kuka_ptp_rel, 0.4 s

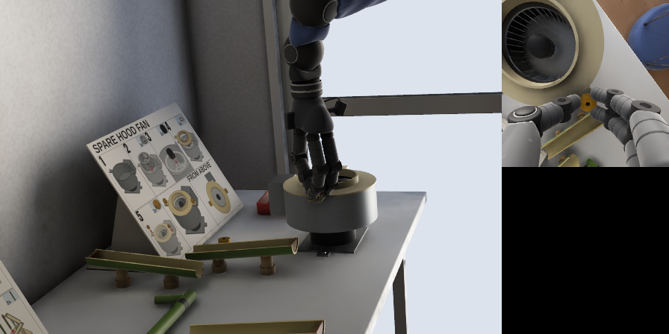R joints 122 35 -115 111 -76 22 18, 711 -172 952, -1 0 -100, -82 58 0, 12, tips 0 -18 176, 15 16 177, -15 18 177. Torso joints 540. Base. Camera 38 1237 1412, 48 -84 -26, -87 -48 -9

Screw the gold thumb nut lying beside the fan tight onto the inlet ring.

PTP_REL {A1 -0.83, A2 0.57, A3 1.37, A4 0.31, A5 -1.06, A6 -0.63, A7 39.33}
GRIP(0.0)
SET_thumb({thumb_x 0.0, thumb_y 3.0, thumb_z -1.8})
SET_index({index_x 0.0, index_y -2.4, index_z -1.0})
SET_middle({middle_x 0.0, middle_y -1.1, middle_z -0.1})
